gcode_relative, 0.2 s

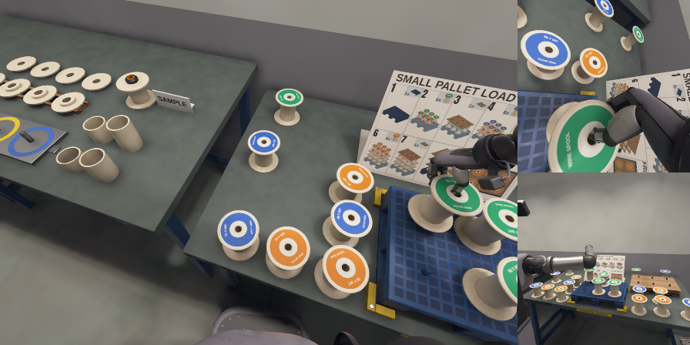R 419 -377 187, -26 -20 -95, 82 47 -32, 18, tips 12 14 104, 17 45 105, 3 44 104, -11 38 102. Base. Camera 122 2 635, 57 4 -82, 7 -100 0

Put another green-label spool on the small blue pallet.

G91 G1 X1.0 Y0.9 Z-8.1 A-0.5 B0.4 C0.0 S2.1
